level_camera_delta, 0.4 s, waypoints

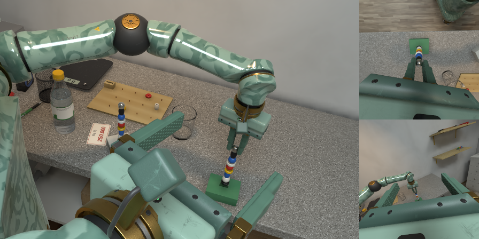R 67 252 252, 63 7 78, 78 3 -63, 110. L 208 614 640, -1 100 0, -86 0 51, 18. Base. Camera 1699, 7 64 76, 99 -11 0

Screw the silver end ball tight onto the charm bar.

R500500500 L499501500499575500493 B500500500
